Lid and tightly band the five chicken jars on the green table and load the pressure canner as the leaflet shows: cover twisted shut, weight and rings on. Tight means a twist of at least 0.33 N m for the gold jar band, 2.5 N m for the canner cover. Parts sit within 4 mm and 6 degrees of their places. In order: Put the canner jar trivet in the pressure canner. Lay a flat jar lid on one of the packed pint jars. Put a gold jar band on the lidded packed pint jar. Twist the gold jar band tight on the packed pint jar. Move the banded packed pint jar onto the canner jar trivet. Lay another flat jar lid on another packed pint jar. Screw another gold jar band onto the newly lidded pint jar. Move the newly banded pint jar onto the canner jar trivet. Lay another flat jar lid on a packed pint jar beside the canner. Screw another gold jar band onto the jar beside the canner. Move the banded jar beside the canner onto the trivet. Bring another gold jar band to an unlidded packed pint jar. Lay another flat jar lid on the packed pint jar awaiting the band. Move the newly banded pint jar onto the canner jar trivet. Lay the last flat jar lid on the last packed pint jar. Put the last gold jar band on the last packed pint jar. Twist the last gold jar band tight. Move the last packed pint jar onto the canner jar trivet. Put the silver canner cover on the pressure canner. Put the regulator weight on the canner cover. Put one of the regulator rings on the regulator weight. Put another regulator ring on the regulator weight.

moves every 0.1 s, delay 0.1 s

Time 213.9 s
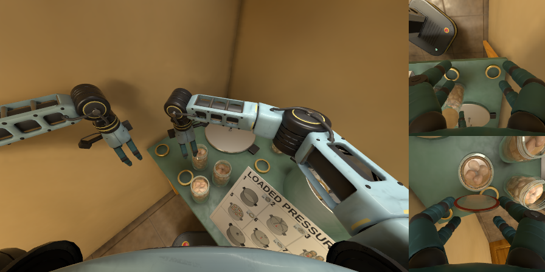C553 R484627329500600500535500406065t519460631i519540631m481536631r481464631e555568301 L434616319501600500439500580077t519547631i519453631m481454631r481547631e380549266 E500553

hold
R503499500498500506500
R505500501495500513500
R509500502491500522500
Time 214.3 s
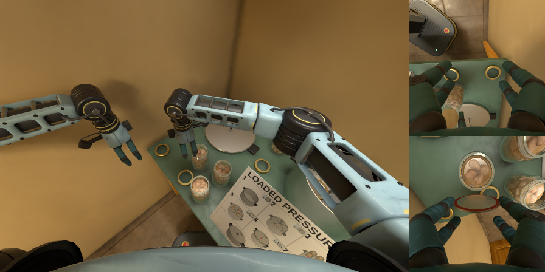C553 R484626329497600499535500406065t519460631i519540631m481536631r481464631e558569301 L434616319501600500439500580077t519547631i519453631m481454631r481547631e380549266 E500553

R512501502489500529500
R514502504488500533500
R515503504487500535500
R515504505486500535500
